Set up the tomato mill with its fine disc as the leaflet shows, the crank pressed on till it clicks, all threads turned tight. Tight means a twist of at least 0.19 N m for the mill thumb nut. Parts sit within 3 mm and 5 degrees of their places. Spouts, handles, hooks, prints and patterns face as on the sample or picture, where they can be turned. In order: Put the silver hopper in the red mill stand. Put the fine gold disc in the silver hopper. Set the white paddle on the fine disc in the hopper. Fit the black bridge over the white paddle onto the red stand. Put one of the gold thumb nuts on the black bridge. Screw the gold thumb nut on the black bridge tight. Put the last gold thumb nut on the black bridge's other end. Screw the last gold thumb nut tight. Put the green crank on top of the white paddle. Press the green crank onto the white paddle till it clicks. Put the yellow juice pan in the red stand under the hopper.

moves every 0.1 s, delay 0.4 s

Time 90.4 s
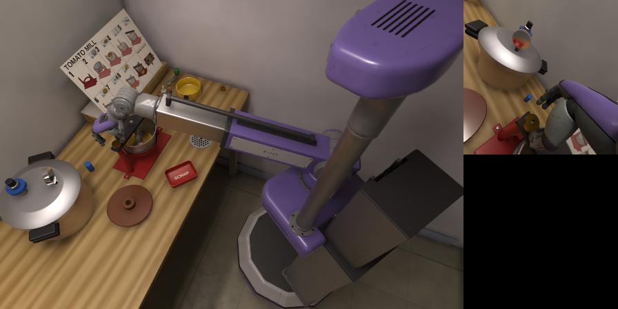C557 R396717404500600501400500500051t510512622i524578623m506579623r492531578l482532570e448671403

R488499498500492500500t499507499
R489499502500492500500t497507499
R491499506500492500500t495505499
R495499510500492500500t494503499
R498499512500492500500t493500500
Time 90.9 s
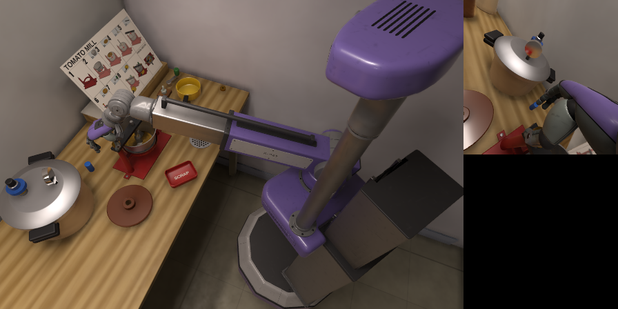C557 R393717398500600500401500487050t520513622i524578623m506579623r492531578l482532570e445671401

R503500512500492500500t492496501
R507500511499492500500t493493501
R512500508499492500500t495490502
R514500504500492500500t498488502
R516500499500492500500t501487502
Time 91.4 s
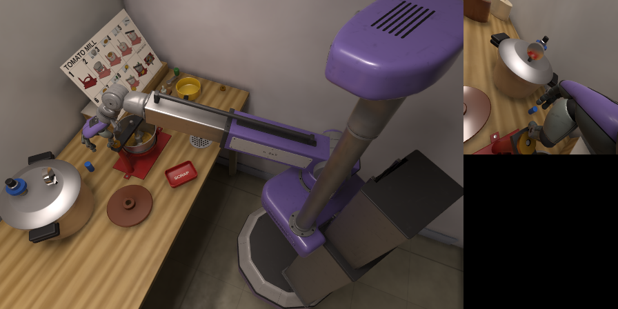C557 R389716401500600500403500474037t518526620i524578623m506579623r492531578l482532570e440670406

R516500495500492500500t504489501
R514499490500492500500t507494501
R510499487500492500500t508499500
R506499485500492500500t507501500
R501499485500492500500t506504499
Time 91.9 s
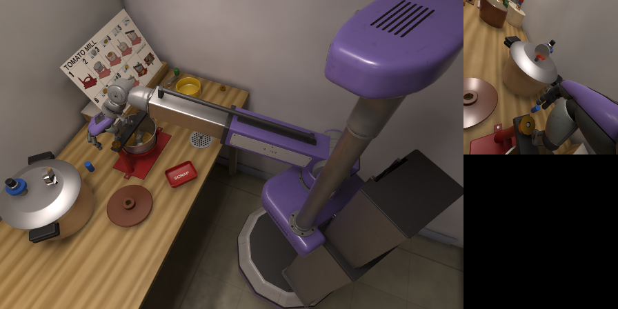C557 R394717403500600500408500461049t508515622i524578623m506579623r492531578l482532570e442671411

R496499487500492500500t503506499
R493499489499492500500t501507499
R490499493499492500500t498507499
R489499497500492500500t497506499
R490499502500492500500t495505499
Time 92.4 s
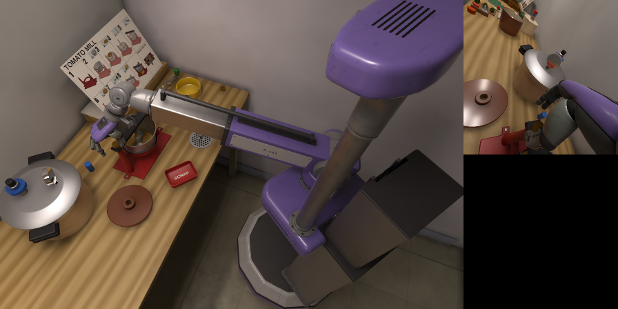C557 R397717397500600500414500449052t518511622i524578623m506579623r492531578l482532570e444671409

R490498505500493500500t494503499
R488498504t493500500
R488498505
R493498513t497497501
R502498522t500497501
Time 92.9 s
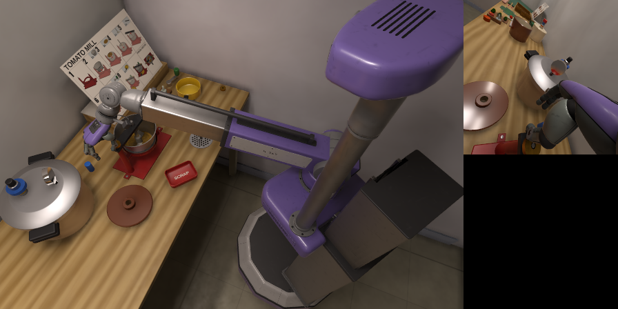C557 R392717394500600500421500439042t520521621i524578623m506579623r492531578l482532570e437671409

R513498525t501497501
R523499518500500501500t502502500i500497500m500496499
R533499507499500502500t501501500i500499500m500498499
R535499499498500503500t501506499i500497500m500496499r500499498l501500499
R523498497t501509499i499496500m500496500r500499496l502499496
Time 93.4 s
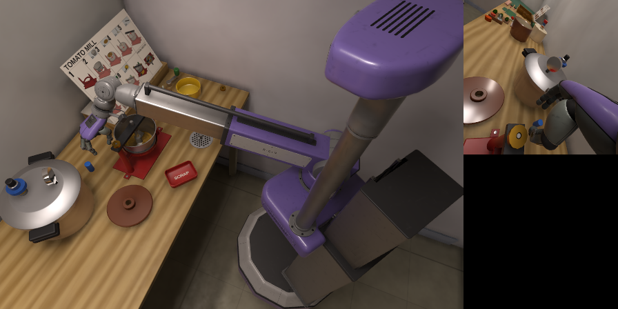C557 R389717401500600500423500437044t514519622i524578623m506579623r492531578l482532570e432670414

Rm500496500
R501499500t501507499i500496500m500496500r500499496l502499496
Rt500496501i501500500m500501500r499501503l500501502
Rt499494501r499501503
Rt499494501
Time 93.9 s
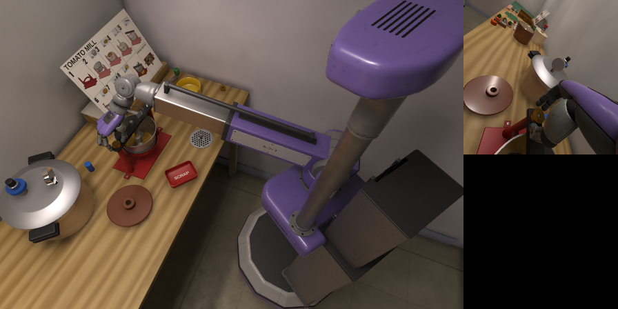C557 R401716403497600498423496437033t515525621i523573623m506573622r492531576l483531568e446671417

Rt500499500i500499500m500500501r500500501l499501503
Rt500505500i500495500m500496500
R501498500500501500500
Ri500495500m500495500
R501498500500501500500t500504500i500495500m500495500
R501499500500501500500i500495500m500495500
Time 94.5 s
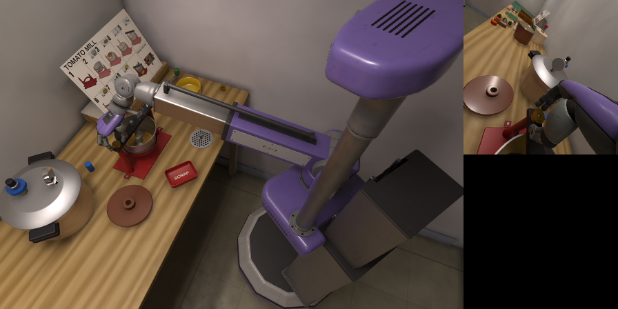C557 R401716403497600498423497437036t515522622i524573623m506573623r491531578l482532569e446671417

Rt500503499i499498499m500498499r500500499
R501499501500502500500t502517494i498492498m500492497r500499497l501500498
Rt504530487i497485496m500485494r500499496l502499496
R501499500500502501500t504534483i497481494m499482492r500499496
R501499500500502501500t503533484r500499496l502500496
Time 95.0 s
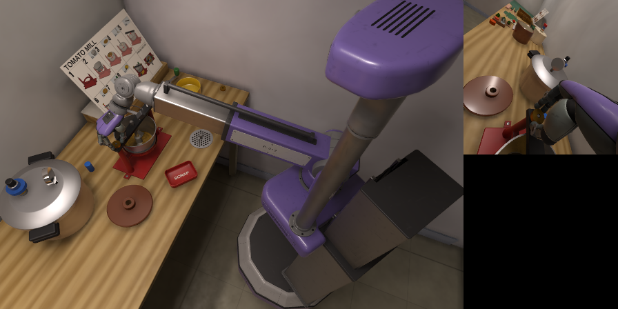C557 R401716403498600498422497438025t515527622i524566623m506567623r491531579l481532570e446671417

R501499500500505500500t503533484i498481494m499481492r500499496l502500496
R500498501500508500500m500482492r500499496l501499496
R500498501500513500500t502533484r500499496l501499496
R501499501500517500500r500499496l500499496
R501499501500520500500r500499496
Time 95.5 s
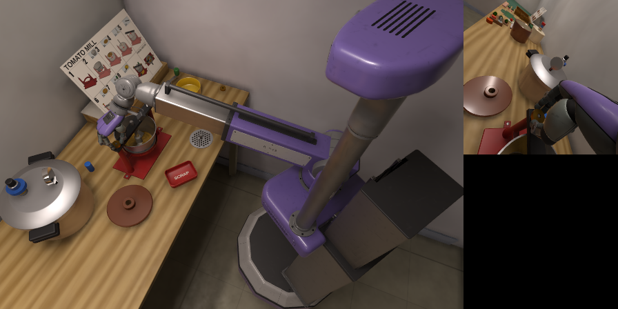C557 R401716403497600498420496440020t516530621i523564623m505566622r491530575l483531566e447671416

R501499501500521501500r500499496l500500498
R500498501500521501500m500481492r500500496l500501498
R500498501500521500500
R501499501500521500500
R501499501500521500500r500500497
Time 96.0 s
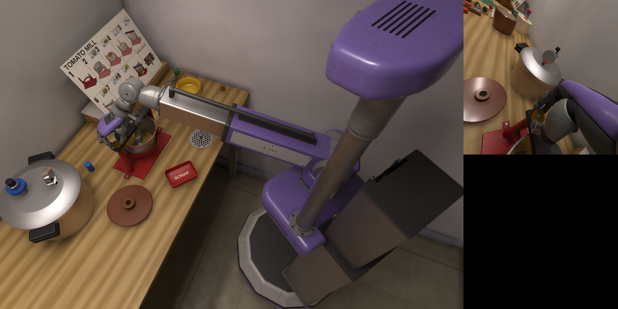C557 R401716403497600498410497456020t516530621i525563623m505566622r491529570l484530559e450671412

R501499501501521500500
R501499501501521500500
R501499501501521500500
R501499501500521500500
R501499501500521500500
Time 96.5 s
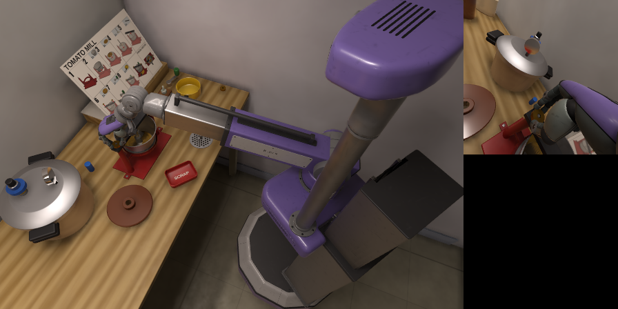C557 R401716402497600499401496489020t516530621i525563622m506566623r492528566l483531557e455672404

R501499501500521500500
R501499502500521500500
R501499502500521500500
R501499501501520500500
R502499501501521500500
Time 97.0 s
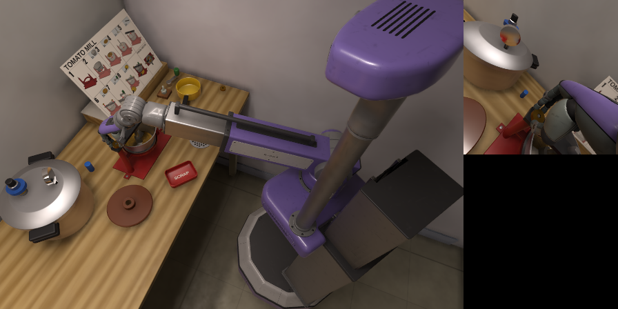C557 R401716402497600501404497527020t515530621i525563622m506566623r492528565l483531556e455672395

R502499501500521500500
R502499502500521500500
R502499502500521499500
R502499501500520499500
R502499501500521499500
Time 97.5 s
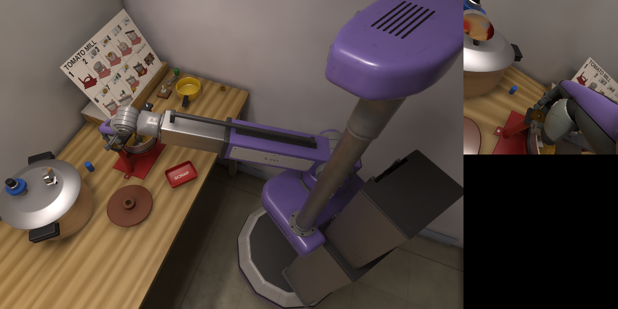C557 R400716402497600502419496558020t516530621i525563622m506566623r492528565l483531556e452672386

R502499501500521500500
R502499501500521499500
R502499502500521499500
R502499501500521499500
R502499501500521499500
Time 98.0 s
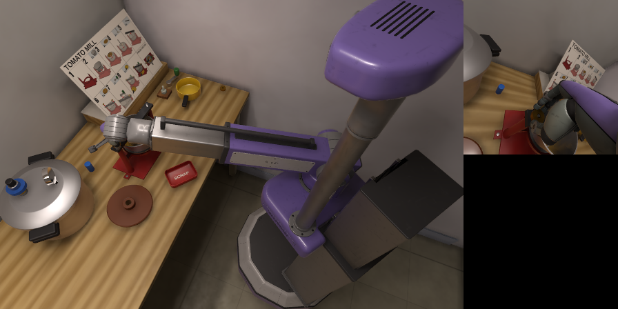C557 R400716402497600502440496580020t516530621i525563623m506566623r492528565l483531556e446671380

R503499501500520499500
R503499501500521499500
R503498501500521499500
R503498501500521499500
R503499501500521500500
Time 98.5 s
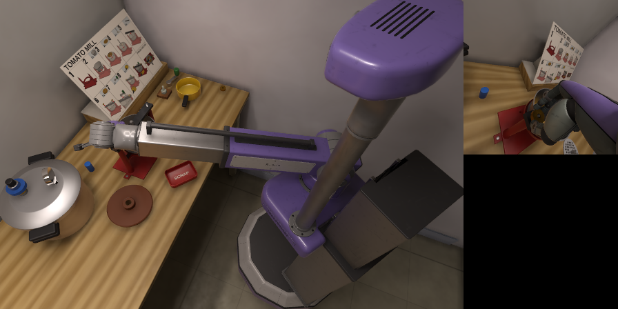C557 R400716403498600503475496597020t516529621i525563622m506566623r492528565l483531556e437671375

R503499501500521500500
R503499501499521499500
R503498501499520499500
R503498501499515499500
hold
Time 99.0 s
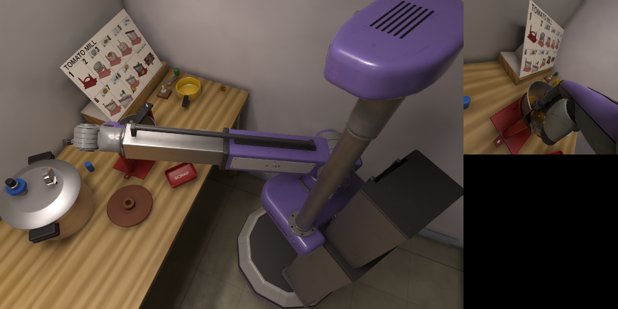C557 R400716403500600504509496600020t516529621i525563622m506566623r492528565l483531556e427671373

R503499500
hold
hold
R501499500500500500500
hold
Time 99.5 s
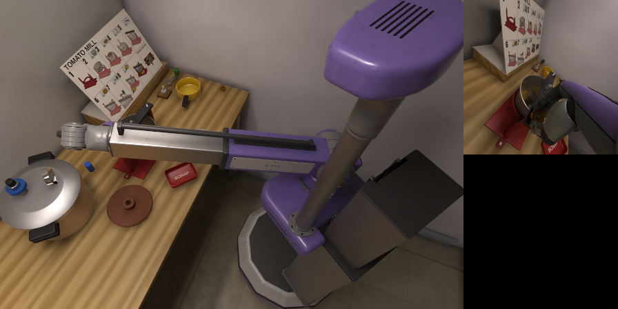C557 R400716403501600503535497593020t516529622i525563622m506566623r492528565l483531556e419671374

hold
hold
R501499500500500500500
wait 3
R502499500500499500500t503528488i497487496m499484493
R504499500499497499500t501511497i499495499m500494498r500500499
R504498500499497499500t500499500i500501500m500501500r500500499
R503498500500497499500r499500500
R502499500500497500500m500501500r499500500
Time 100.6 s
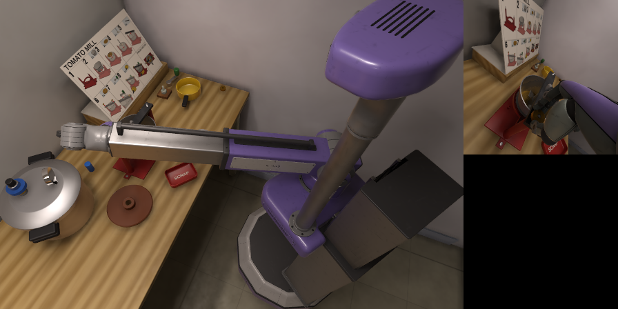C557 R400716403500600504536496593020t515529621i525562622m506566623r492528565l483531556e418671374

Rt499500500i499500500m500501500r500500499
Rt499499500i500502500m500503500r500500499
R502499500500499500500t499494499i500507500m500506500r500500503l500500502
Rt499493499i499510500m500506500l500499506
Rt499495500i499507500m500503500r500502506l500500506
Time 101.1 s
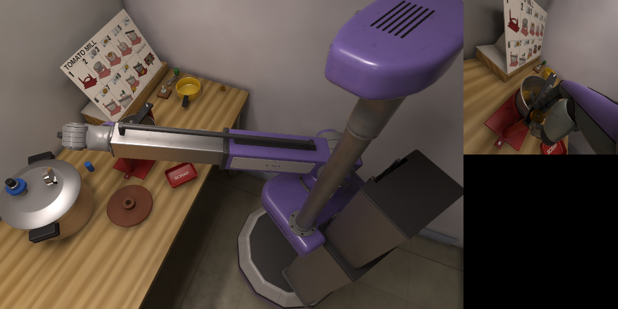C557 R400716403501600503531497595025t516526622i525565623m506568623r491528566l483531556e420671374

Rt500499501i499502500m500501500r500502506l500501509
R501499500500498500500t500500501i499501500m500501500r500501505
R501499500500493500500r500501503l499501505
R501498500500487500500r500501503
R501498500500483500500l500501502
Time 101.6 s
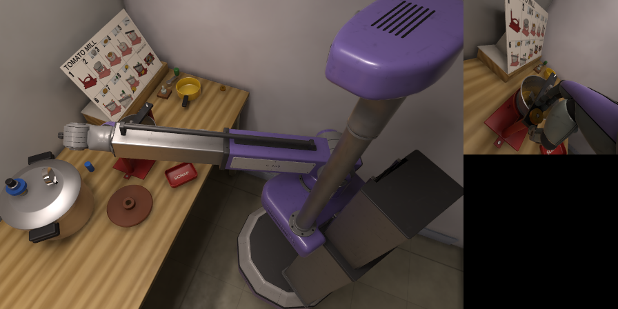C557 R401716403501600503530497595039t515520622i524575623m506574623r491529571l483531562e421671374

R501499500500480501500r500501502l500501503
R501499500500479501500
R502499501500479500500
R502498501500479500500
R502499500500479500500
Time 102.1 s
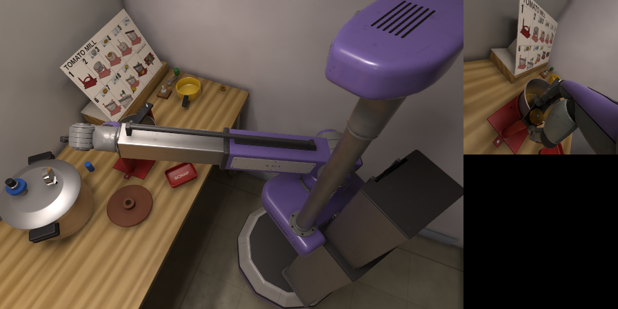C557 R400716403501600503513497599040t515520622i524575623m506575623r491531577l482532568e424671374

R501499500500479501500
R501499500500479501500
R501499500500479501500
R502499500500479500500
R502499500500479500500
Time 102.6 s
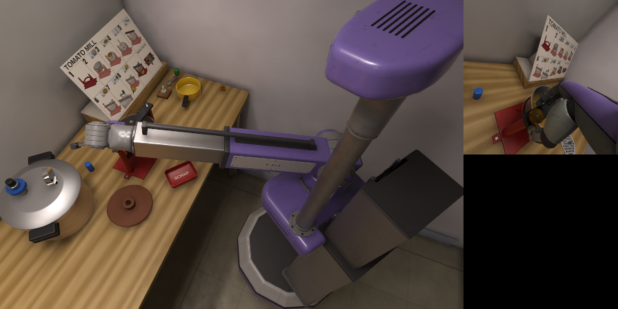C557 R401716403500600503478497597040t515520622i524575623m506575623r491532578l482533570e435671375

R502499501500479500500
R501499501500479501500
R501499500500479501500
R501499500499479501500
R502499501499479500500
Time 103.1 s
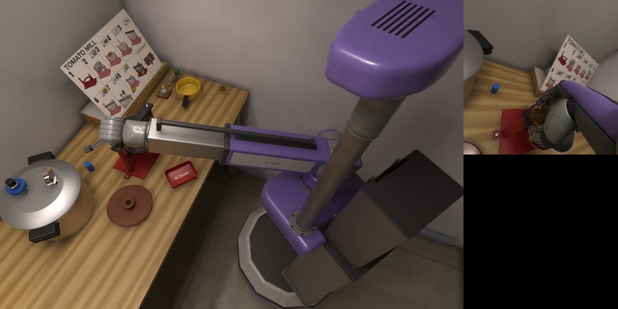C557 R401716403499600503445497584040t515520622i524575623m506575623r491532578l482533570e444671379

R501499501500479500500
R501499500500479500500
R501499500500478500500
R502499500499479500500
R502499501499479501500
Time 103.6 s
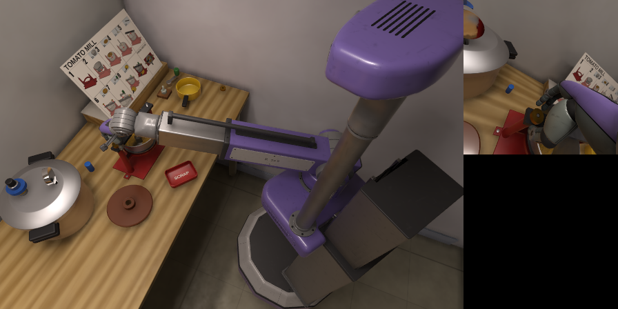C557 R401716403498600502420497560040t515520622i524575623m506575623r491532578l482533570e451671386

R501499501500479501500
R501499501500479500500
R501499501500479500500
R501499500499479500500
R502499501500479500500
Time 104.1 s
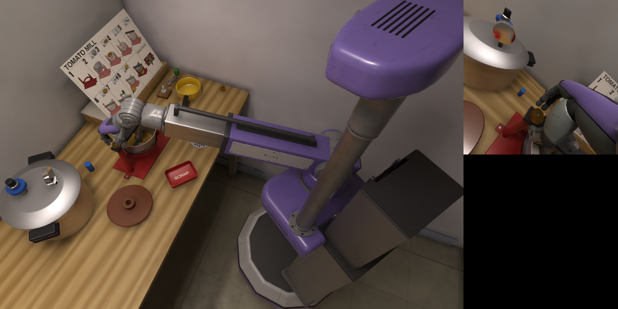C557 R401716403497600501404497528040t515520622i524575623m506575623r491532578l482533570e455672394

R502499500500478500500
R501499501500479500500
R501499501499480500500
R501499500499482500500
R501499500499486500500
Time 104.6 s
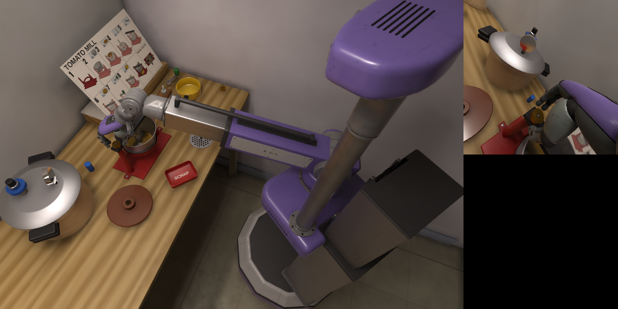C557 R401716403497600500400497493040t515520622i524575623m506575623r491532578l482533570e455672402

R501499500500491500500
hold
R502499500500498500500
hold
hold
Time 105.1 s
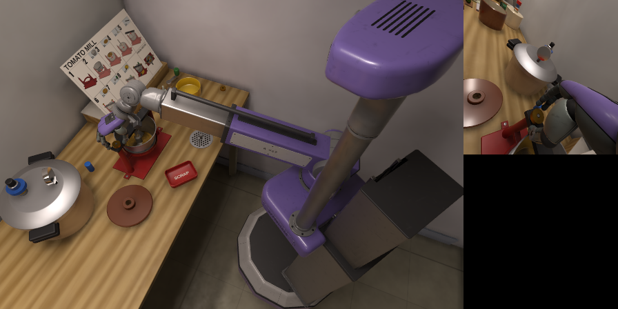C557 R401716403497600499407497464040t515520622i524575623m506575623r491532578l482533570e452671410

hold
R501498500500501500500t500504500i500497500m500496500
Rt500506500i500496500m500494500
R501498500500501500500i500496500
R501499501500501500500t500505500i500496500m500494500
R501499500500502500500t500505500i500496500m500494500
R501499500t500505500i500496500m500494500
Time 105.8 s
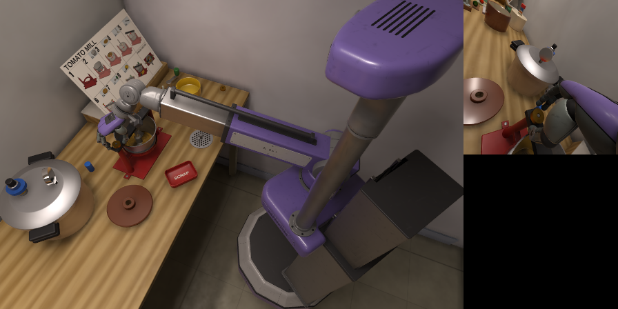C557 R401716403497600499408497462039t515521622i523575623m506574623r491532578l482533570e451671411

Rt500500499i500496500m500500499
R501499500500501500500t500500499i500496500
R501499500500502500500t501508498i500498500m500494498
R501499500500503500500t502522493i499492498m500487496r500499496l501499498
R502499500500506501500t503529489i498488497m499483495l502499496
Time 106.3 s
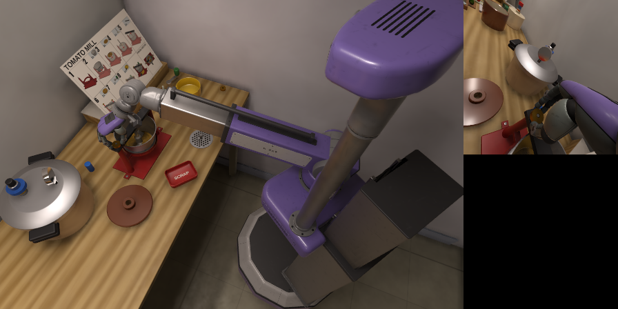C557 R401716403497600499407497464025t515527623i524568623m506567624r491532578l482533570e451671411

R501499500500509501500m499484494r500499496
R501499500500514500500t504527489r500499496l502500496
R501499500500518500500t506530487i498487496m499482492r500499496l501499496
R501499501500521500500t508533484i498485495m499480491r500499496l501499496
R501499501500521500500t510536482i497484495m499478490r500499496l501499496
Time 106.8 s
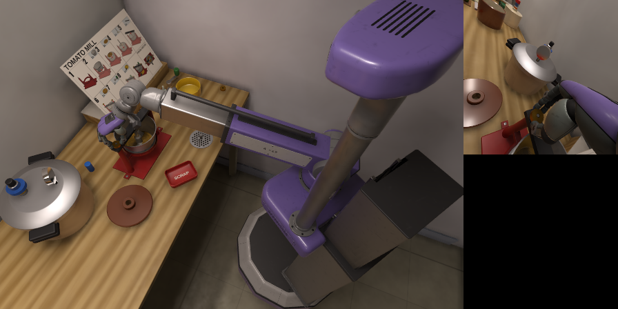C557 R401716403497600499405497468022t514529622i524565623m506566623r492531576l482532568e452671410

R501499501500521500500i497484495r500499496l501500496
R501498501501521501500r500499496
R501498501501517501500r500499496l500500498
R501498500500511500500t505529487i498486496m502484493r500500496l500500498
R500498500500508500500t504527488i498487496m502485493r500500496
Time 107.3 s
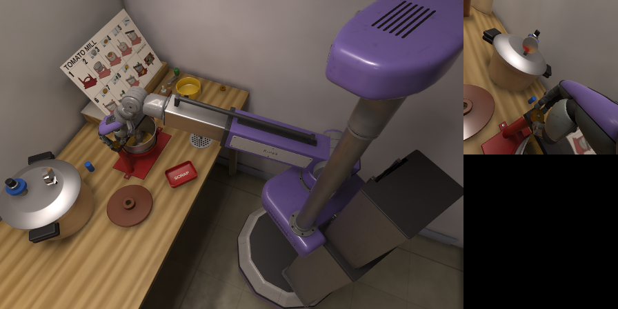C557 R401716403497600499400497496020t511530622i524564622m505566624r492529571l484530561e454672403

R500499500500507500500t504531486i498485496m501483492
R501499500500507500500t505535483i497483495m499481491r500500497
R501499500500508500500t505536482i497482495m499480491
R501499500500512500500t506536482
R501498500500517500500m500480490
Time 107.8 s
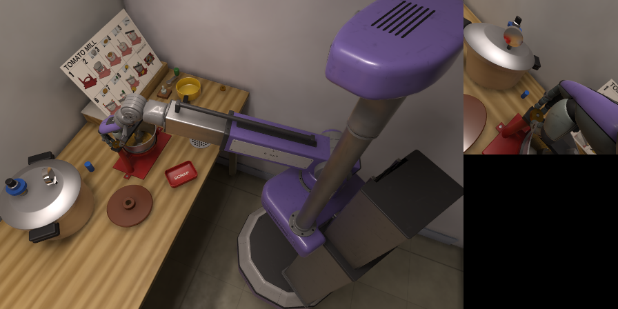C557 R401716403497600501402497520021t516529622i524566623m506565623r492528566l483530557e455672397

R501499500500520500500
R501499500500521500500
R501499500500521500500
R501499500500522500500
R501499500501522500500t511536482m496478489
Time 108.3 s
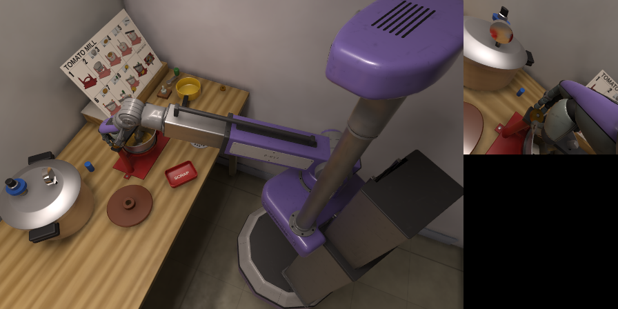C557 R401716403497600501406497534020t514530622i525565623m506565624r492528564l483530556e454672393

R501499501501521500500
R501498501500516500500t514536482i496483494
R501498501500511500500i496482494m501481491
R500499500500508500500i496481494m502484493
R500499500500507500500
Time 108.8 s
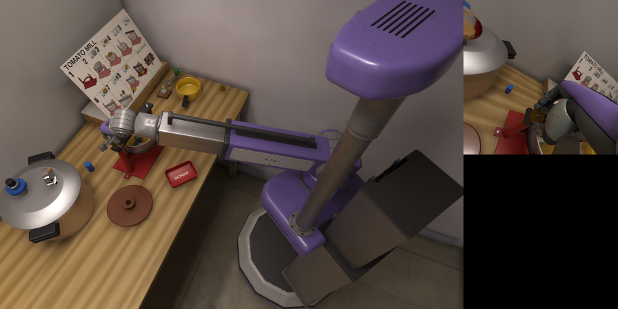C557 R401716403497600502423497564020t510530621i525565623m509567624r492528564l483530556e450672384

R500498500500507500500
R500499500500507500500t515536481
R500499499500507500500
R500499499500507500500
R499499500500507500500
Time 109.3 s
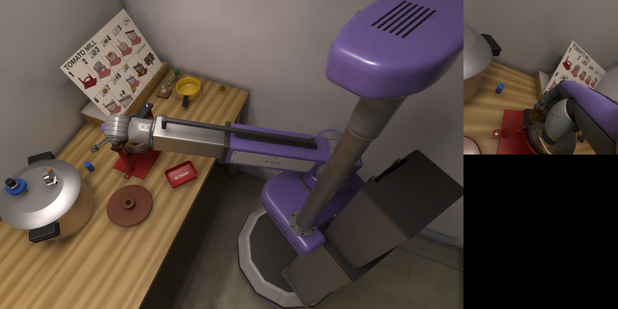C557 R401716403498600503440496580019t510530622i525565623m504562622r492528564l483530556e447672381

R499499500499508500500t516536481i496480493
R499499500499508500500
R499499500500508500500
R501499500500499500500
hold
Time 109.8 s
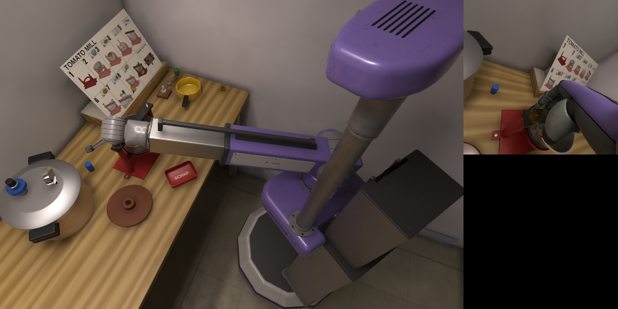C557 R401716403498600504449496586019t510530621i525565623m504563623r492528564l483530556e444672379

Rt517537480i496479493
hold
hold
R501499500500500500500
Rt516536480i496477492m502486493
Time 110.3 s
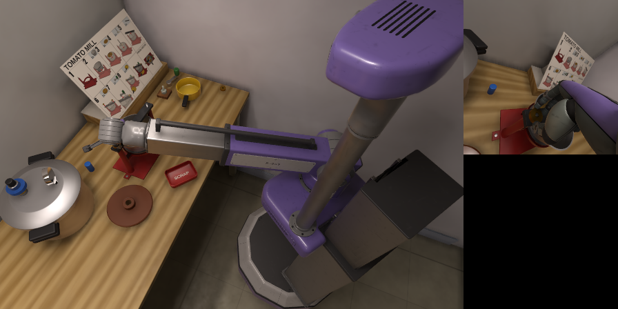C557 R401716403498600504453496588019t511530621i525566623m504562622r492528564l483530556e444671378

hold
hold
Rt514536481i496476492m500488495
Rm499491497
hold
Rt508523491i497485496m500495498r500500499
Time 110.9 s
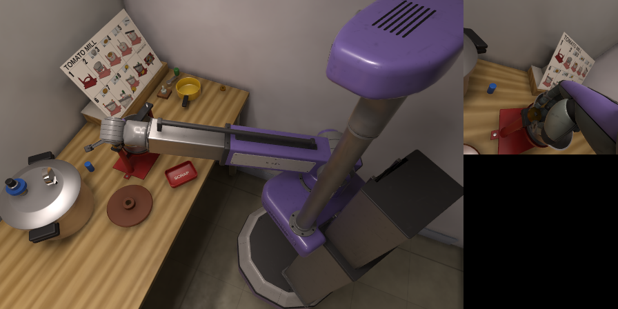C557 R402716404499600504452496588018t514530622i524567623m506560622r492528564l483530556e444672379

R497499498499499501500t502504499i499497500m501499499r500500499
R496499498499498501500t500499500i500501500m501500499r499500500
R497499498499497500500m500500499r499500500
R498500498500497500500t502500500i501501500m500501500r500500499
R498500498500497500500t502501499i500501500r500500499
R498500498500497500500t502498499i500504500m501504500
Rt502493499i500507500m502511501r500501505l499501504
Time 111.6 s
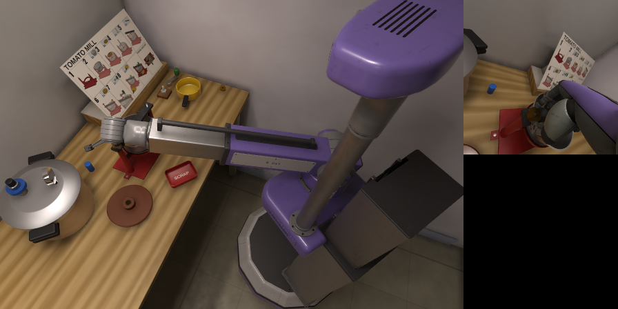C557 R402716404498600504452496588021t514528622i523568623m506560621r492528564l483530556e444671379

Rt502492500i500508500m502515501r500501506l500500505
Rt500495501i500505500m501513501l500501509
Rt499499501i500501500m499505501r499502508l500501507
Rt499501500i500498500m499499500r499502507l499501505
Rt500502500m499497500l499501504
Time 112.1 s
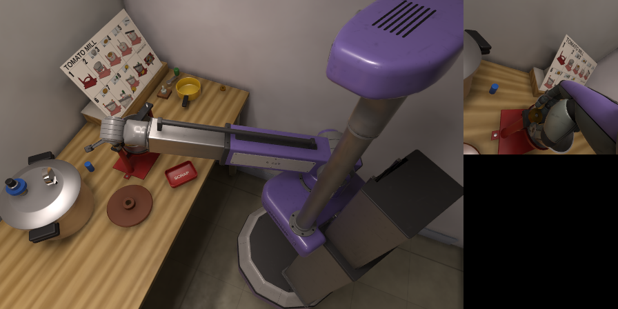C557 R401716403499600504449496586030t515524621i524572623m506566622r492528566l483531557e444671379

Ri500498500r500501502l500501505
R501499501
Rr500500501l500500502
Rl500500501
hold
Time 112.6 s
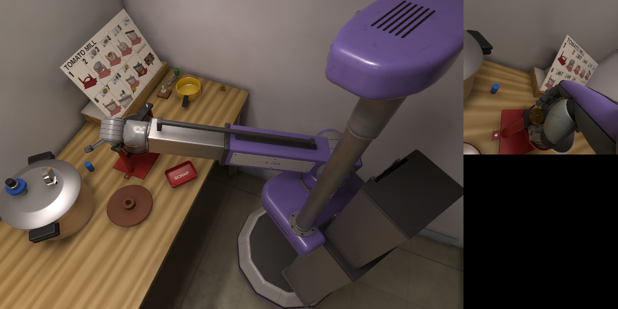C557 R401716403498600504448496586040t515520622i524575623m506575623r491531577l482532567e444671379

hold
R502491501
R503482503
R508470510
R515464518500499500500t500499500i500501500m500501500
R525468530500498499500t500496500i500504500m500504500
R532479541501498498500
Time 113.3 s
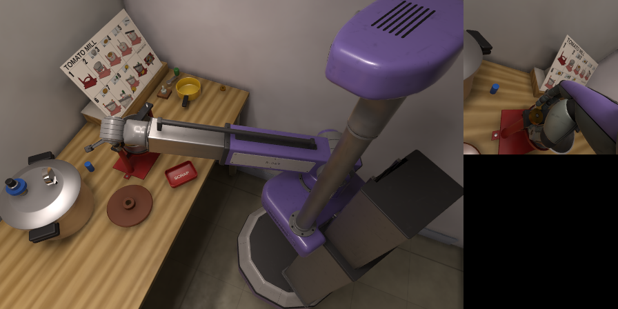C557 R401716403499600504448496586038t515521622i524574623m506574623r491531579l482532570e444671379

R537492548501498497500
R538500549501498497500
R538507549502498497500
R538510548502499497500
R538513547502499497500
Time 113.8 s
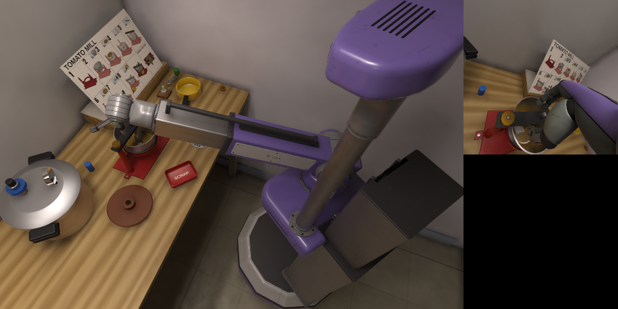C557 R409702414500600504447497585044t515518622i524577623m506577623r491531579l482532570e452660388

R537514547502498497500
R537515548
R537514548501498498500
R538514548502498498500
R538514547502498497500
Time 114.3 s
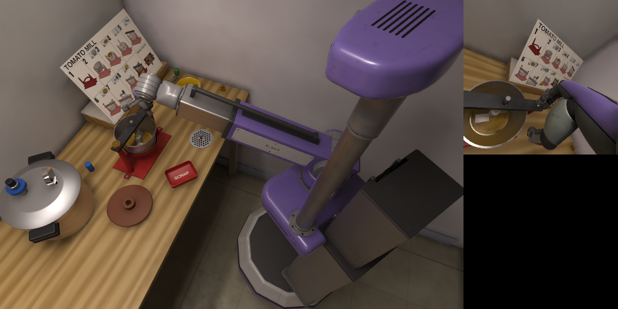C557 R426705434504600505444498583046t515517622i524578623m506578623r491531579l482532570e468663407

R537516546502499497500
R536517547502499497500
R535518547502498498500
R535519546502498498500
R536522546501498497500
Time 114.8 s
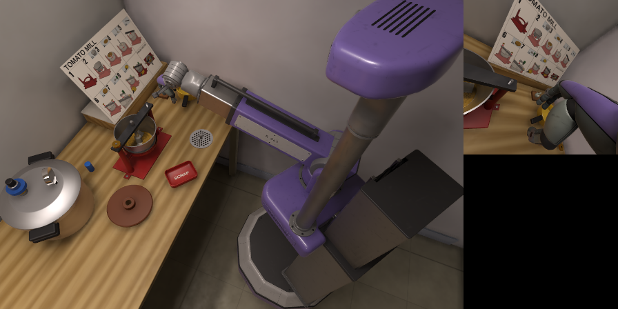C557 R445713459508599508441498581046t515517622i524578623m506578623r491531579l482532570e483669424

R536523545502499497500
R535525544502499498500
R535526543502498498500
R535529542
R534530541502499498500
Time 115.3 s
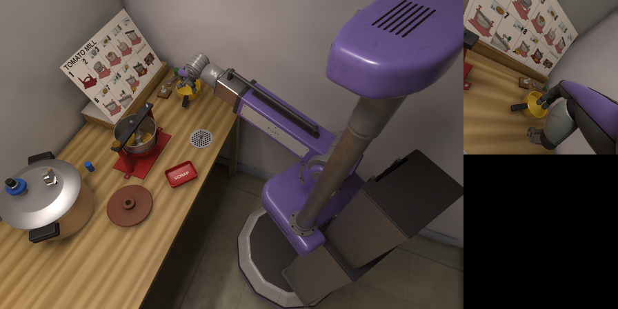C557 R463722481512599510439499579046t515517622i524578623m506578623r491531579l482532570e497677442

R533532540502499498500
R532533539502498498500
R531534538502498498500
R528533535502499498500
R521530525
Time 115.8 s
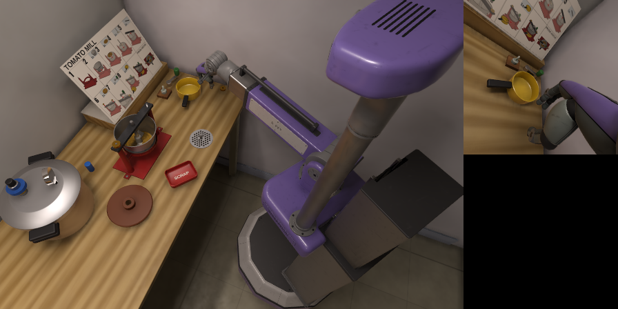C557 R478735500514598512437500577046t515517622i524578623m506578623r491531579l482532570e510688458

R513525515
R507516506
hold
R501501500
hold
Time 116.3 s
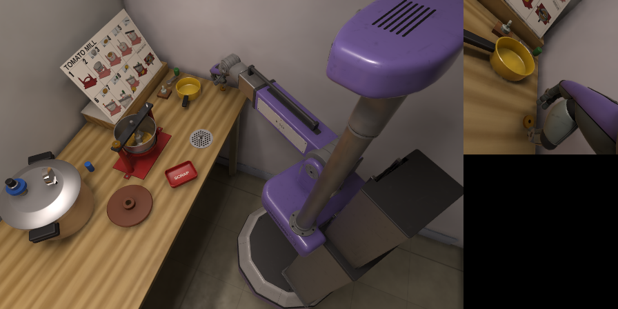C557 R493752519518597515435500576046t515517622i524578623m506578623r491531579l482532570e520702472

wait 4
R501499499
hold
hold
R500499499
hold
hold
R502507502500499500500
